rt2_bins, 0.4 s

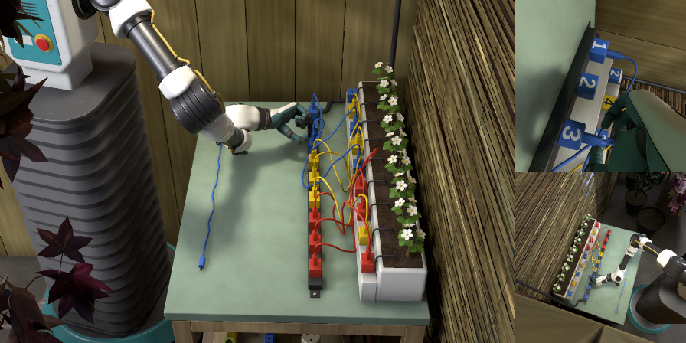R 201 -615 72, -4 -90 -44, 99 -10 11, 14, tips 18 27 107, 17 68 107, 6 44 72, -10 40 66, -21 39 59. Base. Camera -1281 -990 1242, 71 26 -65, 31 -95 -4

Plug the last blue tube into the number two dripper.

0 134 173 152 180 95 96 222 128 129 127 128 127 128 128 127 129 128 128 128 128 128 128 128 128 128
